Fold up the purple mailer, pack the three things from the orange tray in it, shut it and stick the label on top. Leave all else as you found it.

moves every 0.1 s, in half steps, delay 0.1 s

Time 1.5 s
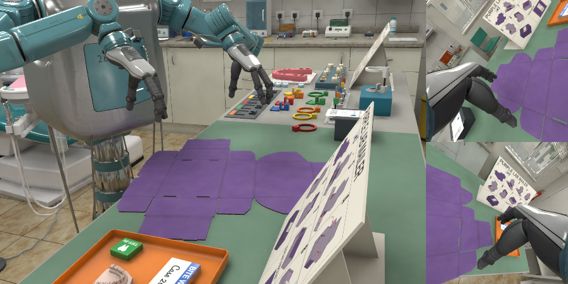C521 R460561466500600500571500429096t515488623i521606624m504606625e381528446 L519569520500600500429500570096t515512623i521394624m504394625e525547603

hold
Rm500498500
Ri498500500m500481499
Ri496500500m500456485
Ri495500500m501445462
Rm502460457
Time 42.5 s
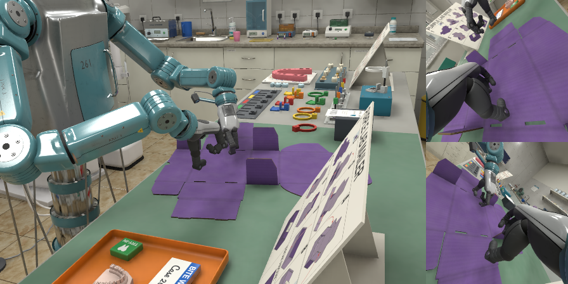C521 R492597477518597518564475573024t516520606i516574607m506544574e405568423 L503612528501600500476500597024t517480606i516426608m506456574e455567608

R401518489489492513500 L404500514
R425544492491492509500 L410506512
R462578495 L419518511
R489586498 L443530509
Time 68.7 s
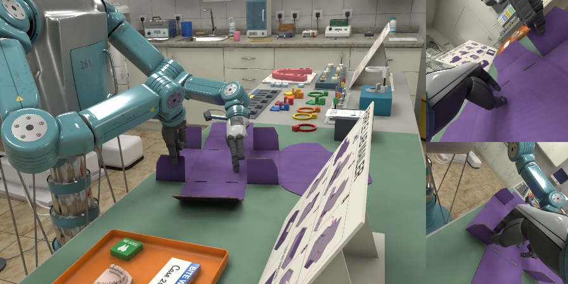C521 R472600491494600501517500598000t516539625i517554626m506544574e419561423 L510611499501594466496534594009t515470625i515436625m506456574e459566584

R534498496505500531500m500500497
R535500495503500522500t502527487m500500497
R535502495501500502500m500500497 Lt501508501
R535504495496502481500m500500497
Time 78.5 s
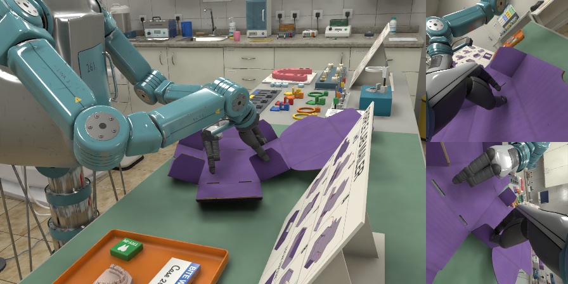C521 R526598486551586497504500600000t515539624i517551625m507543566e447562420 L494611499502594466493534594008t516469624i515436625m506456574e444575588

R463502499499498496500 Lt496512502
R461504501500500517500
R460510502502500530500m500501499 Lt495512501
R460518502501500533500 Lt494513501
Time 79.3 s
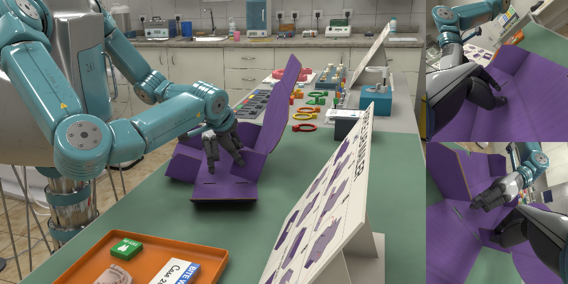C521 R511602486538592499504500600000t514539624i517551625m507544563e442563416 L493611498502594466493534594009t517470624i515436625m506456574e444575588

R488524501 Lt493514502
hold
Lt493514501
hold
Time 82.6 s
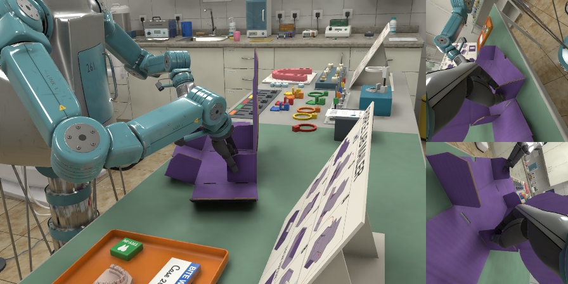C521 R508605486535594499504500600000t515539624i517551625m507544563e440564416 L481599544534594500501500600000t515463625i516444626m506456574e428561627

L516498498500500514500t500496499i500504499
L532498500501498529500t501487495i502513494m500500498
L546500499501500536500t502478490i504522489m500500497
Rt506528487m500501500 L552502497499500537500t503475488i505524487m500500497
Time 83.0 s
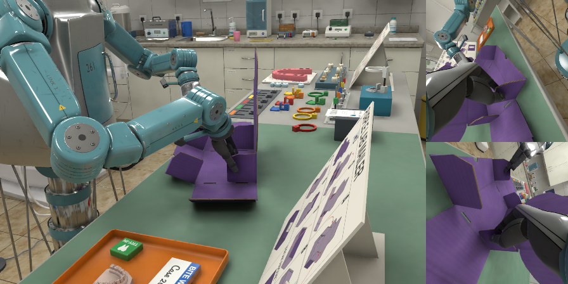C521 R508605486535594499504500600000t515539624i517551625m507544563e440564416 L484598544524597500501500600000t515460625i516447626m506456574e433561625

L554508496499500530500t504475488i505524488m500500497
L552518497501500522500t504476489m500500497
L548532498501500512500m500500497
L542544500m500500497
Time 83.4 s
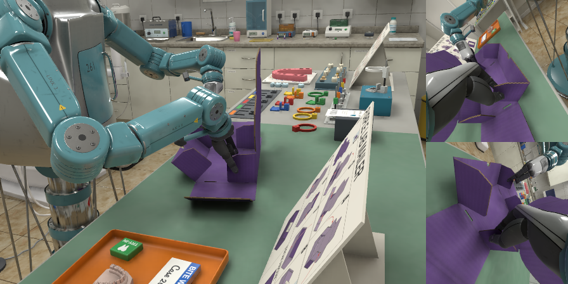C521 R508605486535594499504500600000t515539624i517551625m507545563e440564416 L494599543502600499501501600000t514458624i517447625m506456570e445560616

L531548502
L519548506m500500497
L507544507m500500497
L500538507
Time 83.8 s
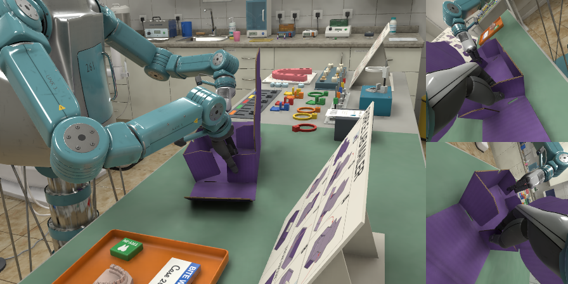C521 R508605486535594499504500600000t515539624i517551625m507545563e440564416 L501603542499600498501502600000t515459624i517448625m506455565e450560610

hold
hold
L499528508503508498500
L504528509502516496500
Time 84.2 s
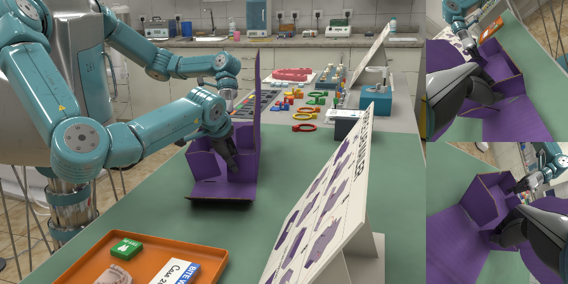C521 R508605486535594499504500600000t515539624i517551625m507545563e440564416 L502604542499600499501501600000t515460624i517449625m506454563e450560610

L507530510502514496500
L508530511
L506532513
L505532511
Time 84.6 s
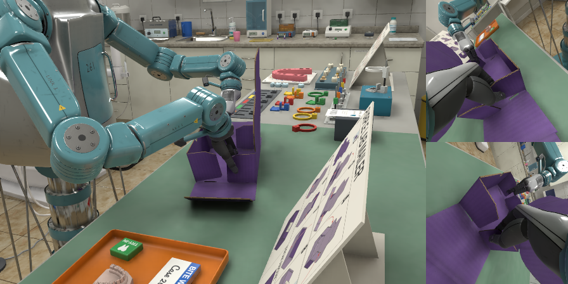C521 R508605486535594499504500600000t515539624i517551625m507545563e440564416 L504605543498600499509501600000t518460624i517448625m506455562e453559608

L504532509
L501530509
hold
hold
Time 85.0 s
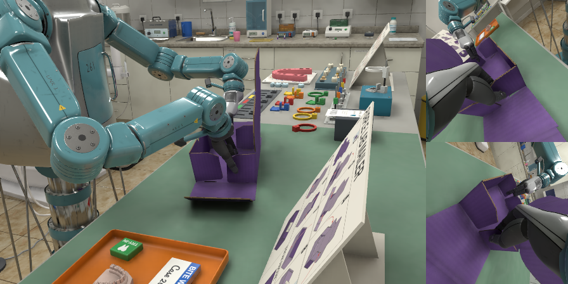C521 R508605486535594499504500600000t515539624i517551625m507545563e440564416 L505606544498600499509501600000t520460624i517448625m506455561e453559607

L496526505
hold
L496526505502500496500
L499526506503500505500
L502528506505500514500
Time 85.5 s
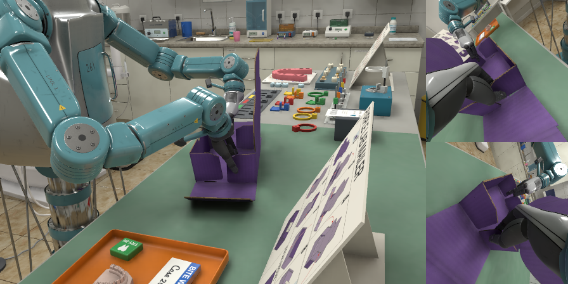C521 R508605486535594499504500600000t515539624i517551625m507545563e440564416 L505606544497600499509501600000t520460624i517448625m506455561e453559607

L503532505506500518500
L505530504504500517500
L501526504504500509500
hold
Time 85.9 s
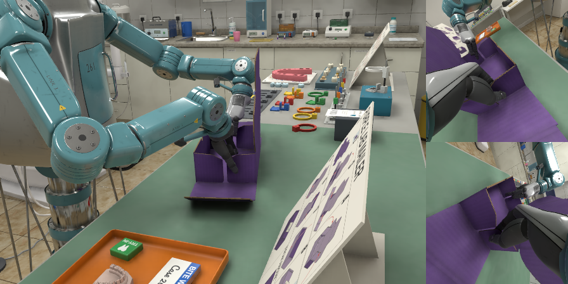C521 R508605486535594499504500600000t516539624i517551625m507545563e440564416 L507608544482598500509501600000t520460624i517448625m506455561e458557600

hold
R507506500500494503500 L491520504502496496500
R512506499500490503500 L485520503502492496500
R514508500500488503500 L481520504502490496500
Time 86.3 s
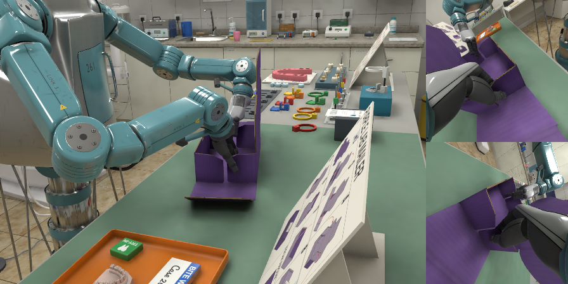C521 R509605486535594500501500600000t516539624i517551625m507545563e441564416 L506609544481598500507501600000t520460624i517448625m506455561e458557600

R514508500498490501500 L483518504502490496500
R510510500498494501500
hold
L498520504
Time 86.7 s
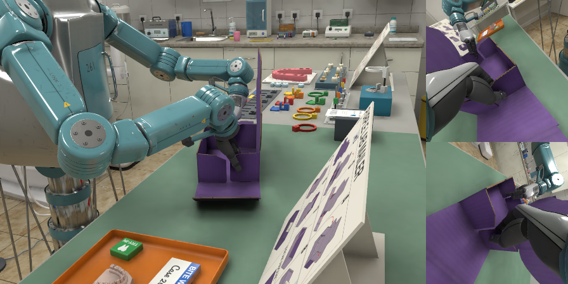C521 R510605487535594502496500600000t516539624i517551625m507545563e443563417 L504608544482598499502501600000t520460624i517448625m506455561e456559603

hold
hold
hold
R503510500498508494500
R501510502498516487500
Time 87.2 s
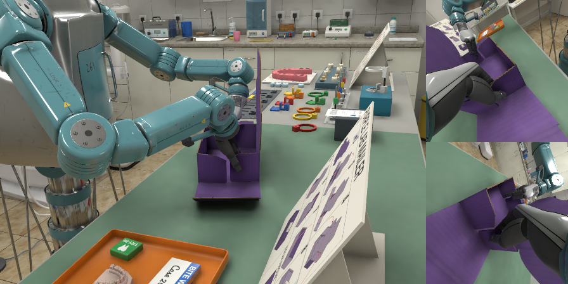C521 R510605487535594502496500600000t516539624i517551625m507545563e443563417 L504609544481598499502501600000t520460624i517448625m506455561e456559603

R501510502498518484500
R501510502499516481500
R500510500499510474500
R499510498497504468500
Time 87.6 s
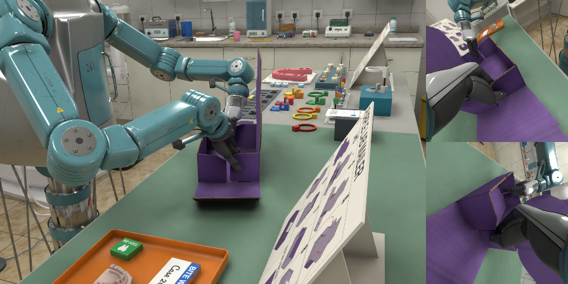C521 R510605487546589497507500600000t515539624i517550625m507545563e438566416 L504609544481598499502501600000t520460624i517448625m506455561e456559603

R498510497496502463500
R499512498496500463500
R499512498496500463500
R499510498495500462500
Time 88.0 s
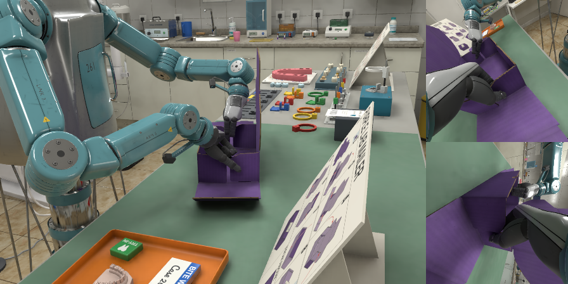C521 R510605487567574495509499600000t515539624i517550625m507545563e428570414 L504609544481598499502501600000t520460624i517448625m506455561e456559603

R499512498495502465500
R502512499496502471500
R503512498497500478500
R503512498496500483500
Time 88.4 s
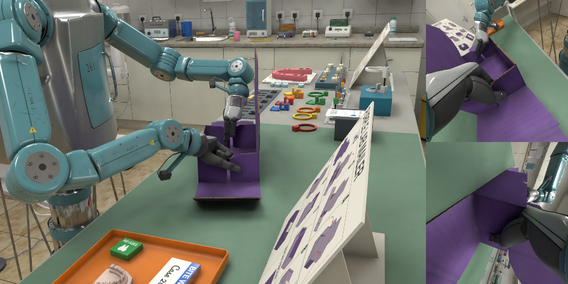C521 R509606487583555493509499600000t515539624i517550625m507545563e418575416 L504609544481598499502501600000t520460624i517448625m506455561e456559603

R500514497
hold
R499516496498500494500
hold
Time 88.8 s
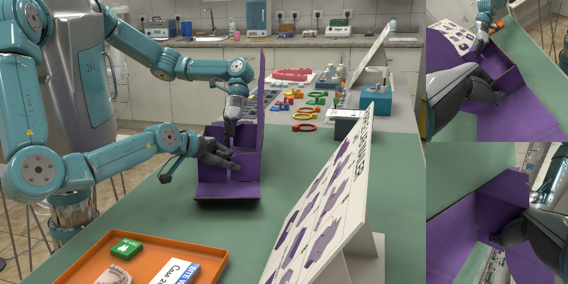C521 R510605488586551493509499600000t516539624i517550625m507545563e417576417 L504609544481598499502501600000t520460624i517448625m506455561e456559603

hold
L495514503t498481492i503518492m501500501
L495510503t499493498i501506498m500500501
L497506502t500501500i499500500
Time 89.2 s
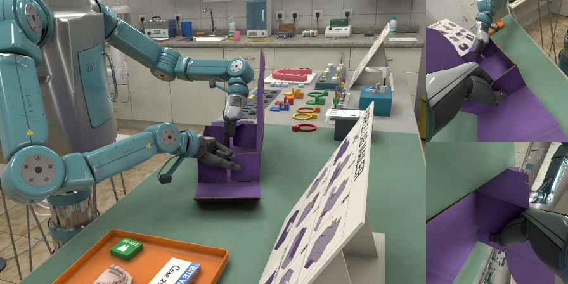C521 R510605488586551493509499600000t516539624i517550625m507545563e417576417 L504609544482598500502501600000t520460624i518448625m506455561e456559603

L497502502t500501500i499499500
L497500502t500502500i500499500
L498490501t500499499i500501499
L498456501t500502499i500499499
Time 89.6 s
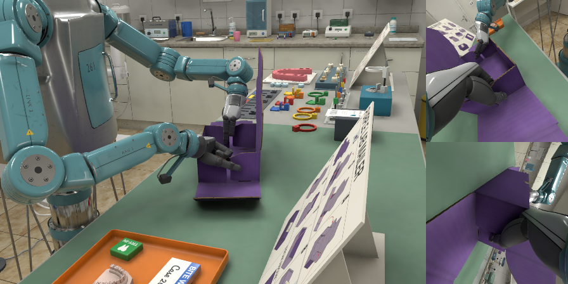C521 R510605488586551493509499600000t516539624i517550625m507545563e417576417 L504608545483598500502500600000t520463625i517446626m506455562e455559604

L499422506499500498500t498508499i498490499m500501503
L499420530490500493500t496516500i498482499m500501504
L497440554480502485500t496518500i499480500m500501508
L494470571475504481500t497512501
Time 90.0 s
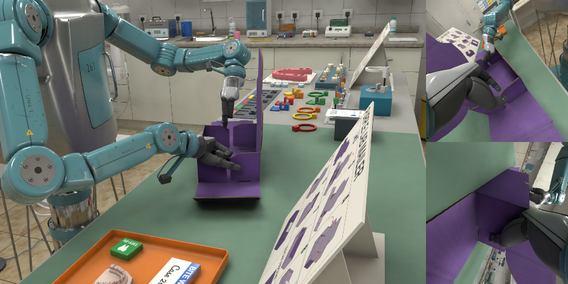C521 R510605487586551493509499600000t516539624i517550625m507545563e417576417 L504594549487599495502505600014t517473624i515433624m506456566e455556609

L494490575473504480500i500495501m500500503
L494500575471504479500i500499501m500500504
L493504576471504479500
L493506576473504480500
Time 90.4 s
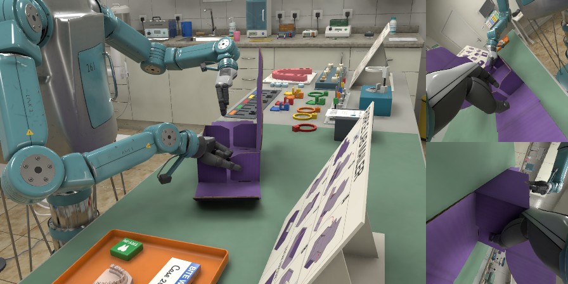C521 R510605488586551493509499600000t516539624i517550625m507545563e417576417 L503591564502597475507525597027t515482625i515425625m506457572e443556622

L494504575473504480500
L494504575472504478500
L494506575472502478500
L496508574473502480500
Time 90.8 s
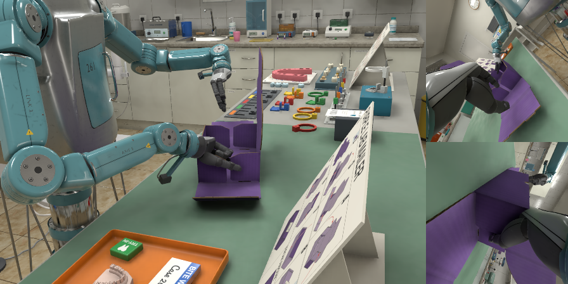C521 R510605488586551493509499600000t516539624i517550625m507545563e417576417 L502591580517588455515543589027t515482625i515424625m506457574e432557628

L497512568473504480500
L505528545475504481500
L514546517480504485500
L517548490490502493500
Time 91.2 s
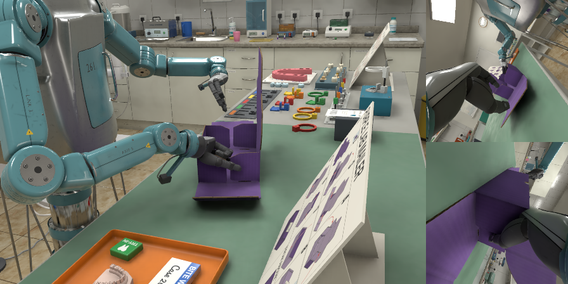C521 R509605488586551493509499600000t516539624i517550625m507545563e417576417 L502595591528574439524557579027t515482625i515424625m506457574e431559627

L516540474
L509522479
hold
L502502499502500499500
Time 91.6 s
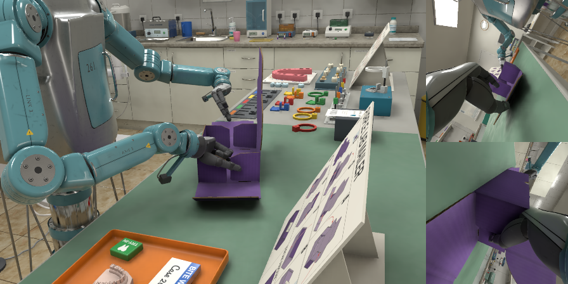C521 R510605487586551493509499600000t516539624i517550625m507545563e417576417 L505601588529572436526558577027t515482625i515424625m506457574e436562622

hold
hold
L508518484
L515536472498502501500t500496500i500503500
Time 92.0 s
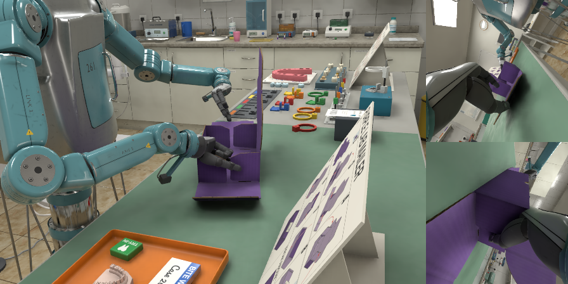C521 R510605488586551493509499600000t516539624i517550625m507545563e416576417 L505602588529572437526558577027t515482625i515424625m506457574e436562622

R502516496 L516536471t500493500i500505500
L512524479i500505500
L505510489503500500500t500494500i500505500
L501500494506498501500t500495500i500505500
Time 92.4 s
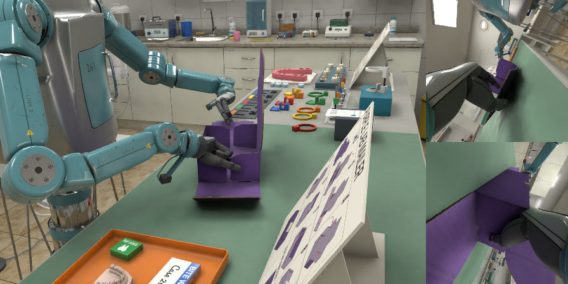C521 R510605488586551493509499600000t516539624i517550625m507545563e417576417 L508608582528571436527559577018t516476625i515429626m506457574e441563616

L500494497506496501500t500495500i500505500
L500492497506496501500t500495500i500505500
L501488494510496503500t500495500i500506500
Rt504528487 L501484487515494504500t499495500i500506500e476496525
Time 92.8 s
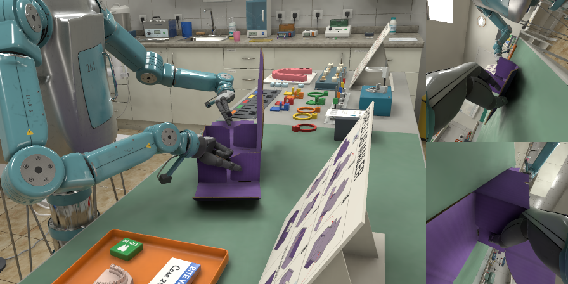C521 R510605488586551493509499600000t516539624i517550625m507545563e417576417 L508607582529575440524555580009t516470625i516435626m506457574e438564617

L499478481521492505500t499494500i500506500
L499476474523492508500t499500500i500506500
L499476467526490509500i500506500m500500501
L498478462527490508500i501507499
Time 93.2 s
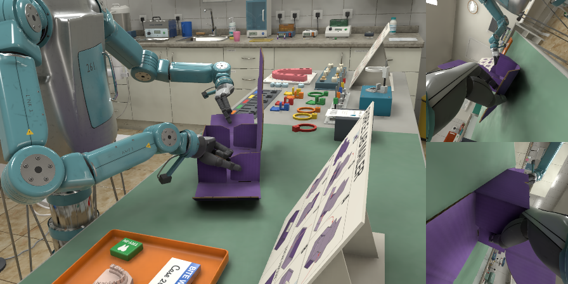C521 R510605488586551493509499600000t516539624i517550625m507545563e417576417 L508603578528585454517542589003t515467625i516442626m506457574e433563623

L497484458530490508500t501496499i501503499
L500488458529490506500t502483495i502511496m500500498
L502492472518494504500t503472489i504520490m500500497
L501496487507498503500t503469485i505526485m500500497
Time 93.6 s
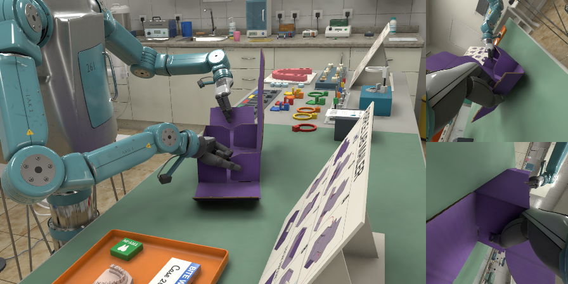C521 R510605488586551493509499600000t516539624i517550625m507545563e417576417 L507600571526593475509523597000t515463624i517449624m506457573e433560626

L500486486508498501500i505524486m500500497
L499472474518496502500m501500497
L499460464526494506500t504471486m501500497
L499454457530492508500m500500497
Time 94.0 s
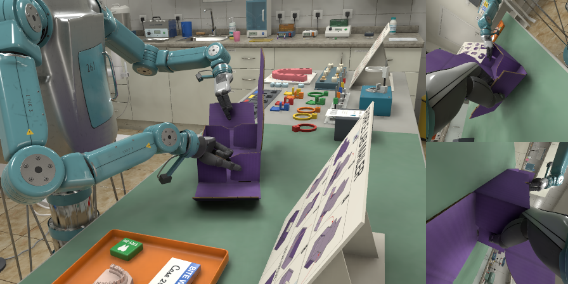C521 R510605488586551493509499600000t515539624i517550625m507545563e417576417 L507595567525596486506513599000t515462623i517450624m506457569e435558626

L500452444533492506500m500500497
L498456431535492505500
L498464421537492503500m500500497
L498474414537492503500
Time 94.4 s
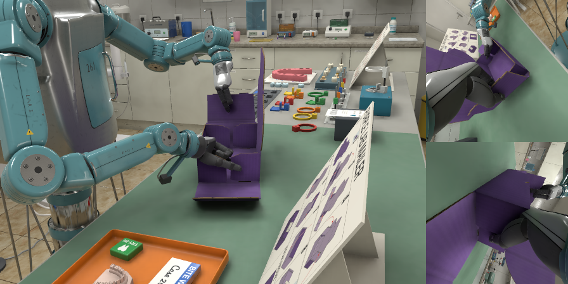C521 R510605488586551493509499600000t515539624i517550625m507545563e417576417 L506586555521597512500488599000t515462623i517450624m507456567e447554621

L497488409536492502500
L498498414533494501500i505523487m500499497
L498500445521496502500
hold
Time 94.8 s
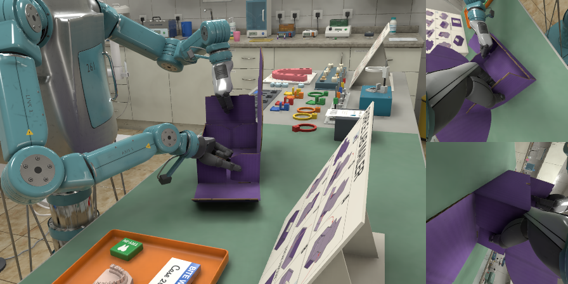C521 R510605487586551493509499600000t516539624i517550625m507545563e416576417 L506583539519591537495463593000t515463624i517452623m506455565e462551602

Li504519489
hold
hold
Lt504476490i503515492
L501502494t501492498i501505498m500500499
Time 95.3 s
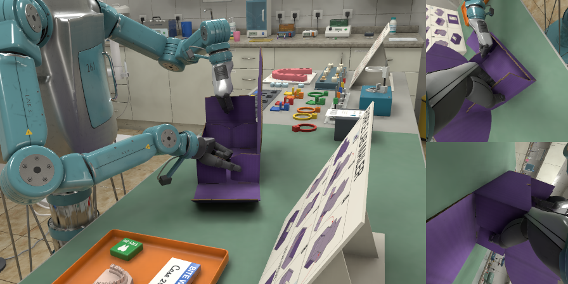C521 R510605487586550493508499600000t516539624i517550625m507545563e416576417 L506583538518590539494461592000t515464624i517452623m506454564e464551599

Lt500501500i500499500m500501500
L499498498496502501500i500498500m500501500
L499486513483504500500t500500499i499497500m500501500
L500474527468506500500t500500499i499497500m500499500
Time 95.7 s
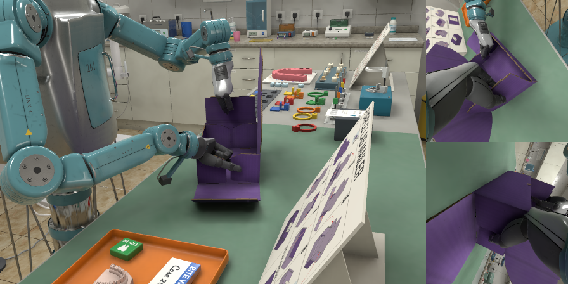C521 R510605487586550493508499600000t516539624i517550625m507545563e416576417 L506583538518590538495462592000t514467625i518452623m506455564e464551599

L501470536463506499500t501503499i499493501m500500501
L503472539462508498500t501510500i499485502m500499503
L504478544463508497500t501517500i499479502m500502506
R502514496 L503484552465508495500t501522499i499478501m500501504
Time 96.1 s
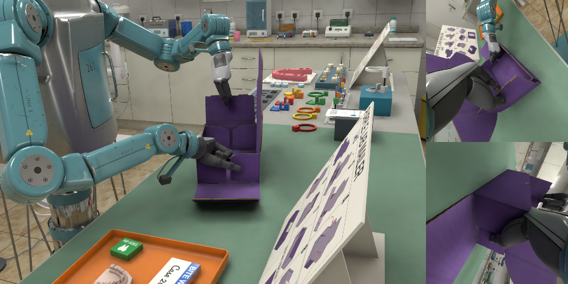C521 R509605488586550493509499600000t516539624i517550625m507545563e416576417 L506577543521597514500486599008t515471624i516443624m506454566e456552611

L502494562465510495500t500515500i499484501m500501503
L502502572464510494500t499505500m500501504
L504508578465510493500t499498500m500501504
L505510583466510490500i500498500
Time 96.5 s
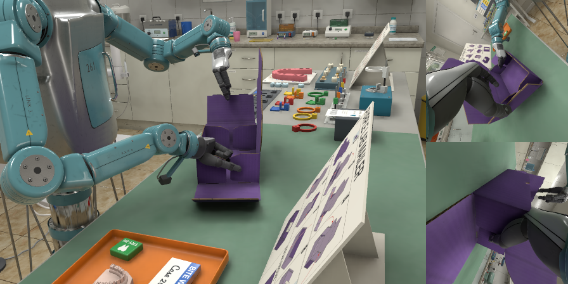C521 R509605488586550493509499600000t516539624i517550625m507545563e416576417 L506575555525596486506513599038t515491624i515421626m506456571e444554623

L505512583466510490500
L505514580467512491500t500499501
L505526573467512491500
L505540563467512491500
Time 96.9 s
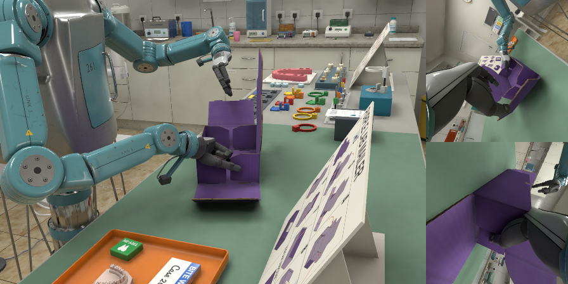C521 R509605487586550493509499600000t516539624i517550625m507545563e416576417 L507577572529587460515537592036t515488624i515419626m506457574e433556629

L505558553467514491500
L504568544468514493500
L504560529474512494500
L503544518482510496500
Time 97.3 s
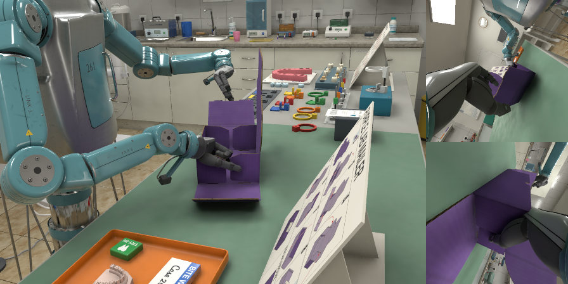C521 R509605487586550493509499600000t516539624i517550625m507545563e416576417 L508587584530572437526557578035t515488625i515419626m506457574e435561624

L501524509
L501510502
hold
hold
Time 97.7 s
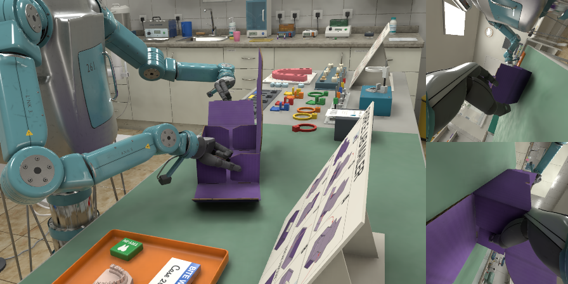C521 R509605487586550493509499600000t516539624i517550625m507545563e416576417 L508593586529565430531563571035t515488625i515419626m506457574e440561620

hold
hold
hold
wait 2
L498510460495502503500t500498500i500502500
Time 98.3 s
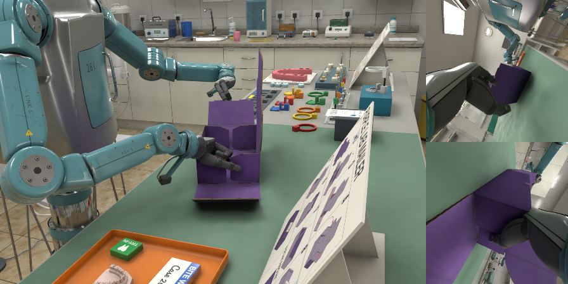C521 R509605487586550493509499600000t516539624i517550625m507545563e416576417 L508593586528566430531563572035t515488625i515419626m506456574e440561620

L495516420490504507500t501492499i501508499m500500499
L495504406492504513500t500498500i500503500m500500501
L497484409497502517500t500501500i500498500e487518485
L497474409502500520500
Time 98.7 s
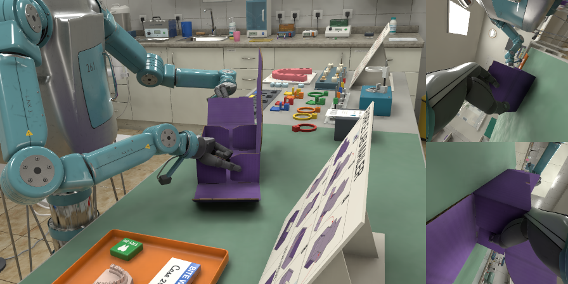C521 R509605487586550493509499600000t516539624i517550625m507545563e416576417 L507594570522564427528568568029t515484624i516424625m506457574e439565615

L497472406505498524500t500502500
L498482404506498525500i499498500
L499496405508498526500t500502500i499497500
L501504426515496521500i499496500
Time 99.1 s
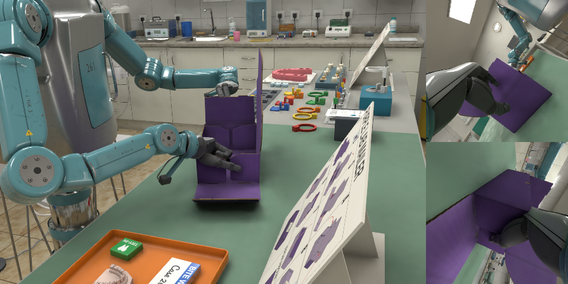C521 R509605487586550493509499600000t516539624i517550625m507545563e416576417 L506590550511570430515569571033t515486625i515421625m506457575e438568612

L501508446524496517500t500502500i500495500
L500512466531496512500i500495500
L501514480534496510500t500502500i500495500
L502514486537498508500t500502500i500496500
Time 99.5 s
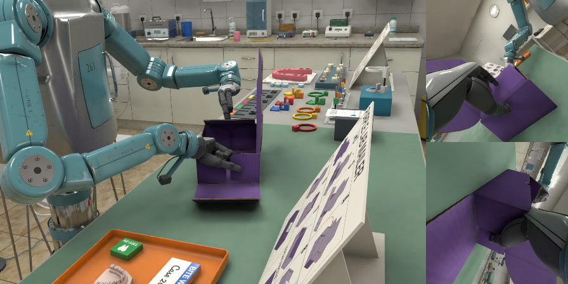C521 R509605487586550493509499600000t516539624i517550625m507545563e416576417 L505592540503583444505556583037t515488625i515417625m506457575e442568609

L502518486536500506500t500502500i500497500
L501520484536498506500
L501522484537498503500i500501500e528478498
L501524487537500501500t501496500i501505501m500500499
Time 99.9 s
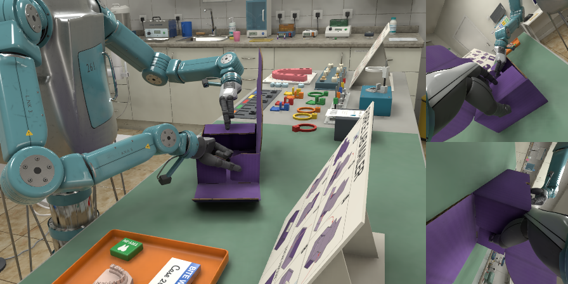C521 R509605487586550493509499600000t516539624i517550625m507545563e416576417 L505596538499595469502532595040t515490625i515413625m506457575e447564609

L500526490536500499500t501489499i501511500m500500497
L500526493538500498500t501479497i502521498
L501526494538500498500t501480497i502519497m500500497
L501524494536500499500t501478496i501516497m500500497
